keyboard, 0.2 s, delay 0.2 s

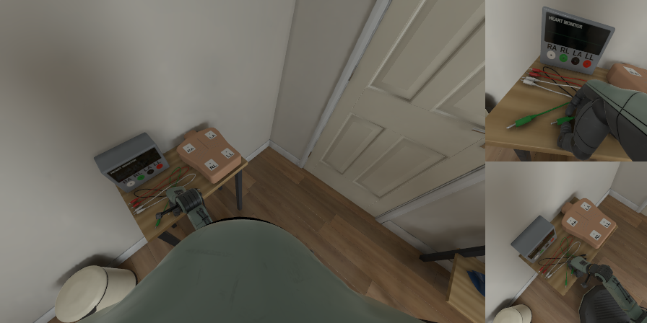R -328 749 281, -29 94 -19, -49 3 87, 6, tips 20 38 128, 24 74 131, 8 53 83, -14 49 75. Base. Camera 749, 0 80 60, 100 0 0

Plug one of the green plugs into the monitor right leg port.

> d1 w2 k2 q4 j2 x1 middle 0 0 2 ring 0 0 1
